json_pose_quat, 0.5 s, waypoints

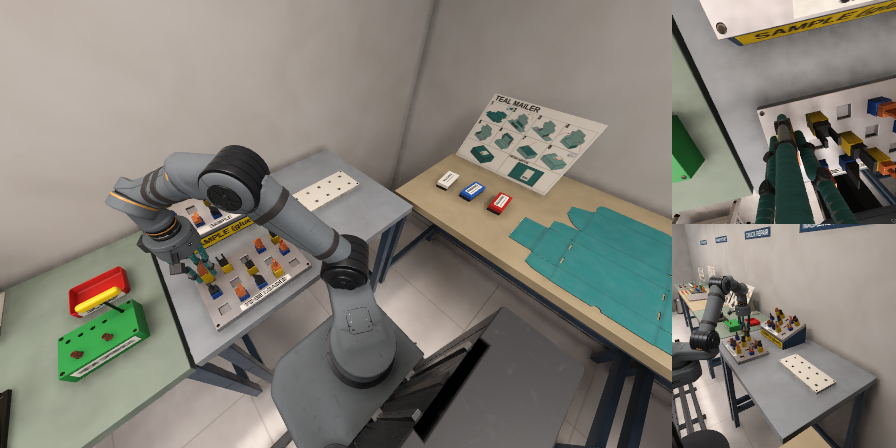R 501 212 57, 0 0 -100, 51 -86 0, 30. Base. Camera 0 119 653, 51 -42 -75, -64 -77 0
{"arm": {"position": [0.501, 0.212, 0.057], "rotation": [0.000, 0.965, 0.264, 0.002], "gripper": 0.030}, "base": [0.000, 0.000, 0.000]}

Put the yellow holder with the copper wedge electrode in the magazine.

{"arm": {"position": [0.501, 0.212, 0.046], "rotation": [-0.002, 0.966, 0.260, 0.005], "gripper": 0.021}, "base": [0.000, 0.001, 0.000]}
